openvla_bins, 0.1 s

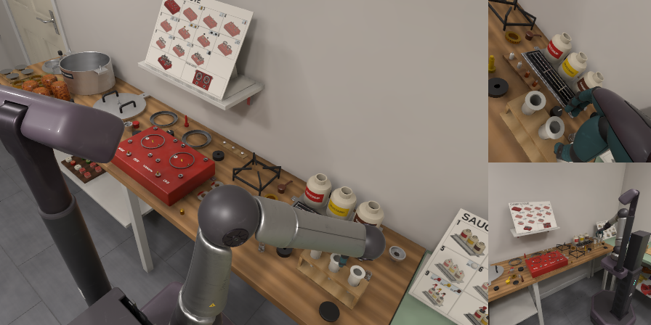R 279 255 941, -4 76 65, 34 -60 72, 53, tips 15 12 124, 23 80 126, 6 81 125, -9 40 66, -22 39 60. Base. Camera 942, 5 -76 -65

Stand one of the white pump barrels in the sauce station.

127 130 131 128 128 128 141 128 128 128 128 128 128 128 128 128 128 128 128 128 128 128 128 128 128
